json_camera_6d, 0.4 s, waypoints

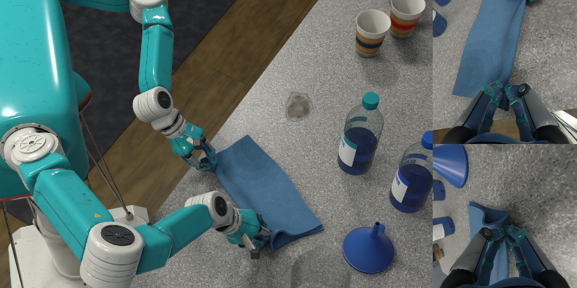R 104 207 1611, 58 35 74, -79 5 61, 0, tips 0 -4 123, 4 0 124, 0 8 123, -10 0 123. L -14 51 1716, 60 65 46, -17 67 -72, 1, tips 0 4 123, 5 0 124, 0 -10 123, -8 0 123. Camera 1468, -1 -57 -82
{"right": {"position": [0.104, 0.207, 1.611], "rotation": [-0.175, 0.937, -0.301, -0.794, 0.046, 0.606], "gripper": 0.000, "thumb": [0.000, -0.004, 0.123], "index": [0.004, 0.000, 0.124], "middle": [0.000, 0.008, 0.123], "ring": [-0.010, 0.000, 0.123]}, "left": {"position": [-0.014, 0.051, 1.716], "rotation": [0.781, -0.355, -0.514, -0.173, 0.667, -0.724], "gripper": 0.001, "thumb": [0.000, 0.004, 0.123], "index": [0.005, 0.000, 0.124], "middle": [0.000, -0.010, 0.123], "ring": [-0.008, 0.000, 0.123]}}

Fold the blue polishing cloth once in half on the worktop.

{"right": {"position": [0.104, 0.207, 1.609], "rotation": [-0.175, 0.937, -0.302, -0.794, 0.046, 0.606], "gripper": 0.000, "thumb": [0.000, -0.009, 0.119], "index": [0.002, 0.000, 0.116], "middle": [0.000, 0.004, 0.117], "ring": [-0.005, 0.000, 0.116]}, "left": {"position": [-0.014, 0.050, 1.715], "rotation": [0.780, -0.349, -0.519, -0.174, 0.675, -0.717], "gripper": 0.000, "thumb": [0.000, 0.008, 0.119], "index": [0.003, 0.000, 0.116], "middle": [0.000, -0.005, 0.117], "ring": [-0.004, 0.000, 0.117]}}
